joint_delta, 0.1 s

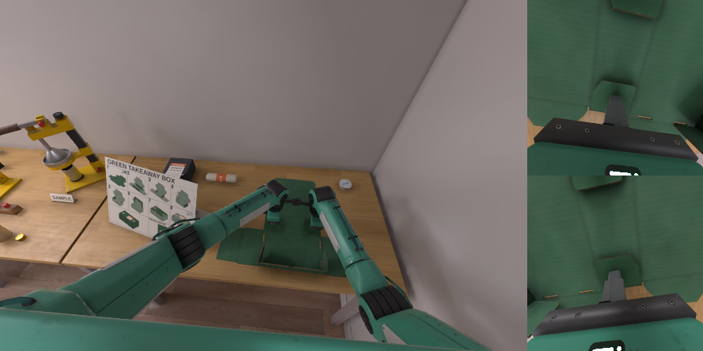R joints 25 4 -20 65 11 -88 -70, 608 -167 901, -1 -1 -100, 100 -5 -1, 0. L joints 42 -1 -59 49 36 -77 -50, 620 0 901, 0 1 -100, -100 4 0, 0. Torso joints 942. Base. Camera 132 7 1732, 67 5 -74, 7 -100 0

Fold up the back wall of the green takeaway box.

R500496505489495509496500 L499493499484502508494501 B500500500
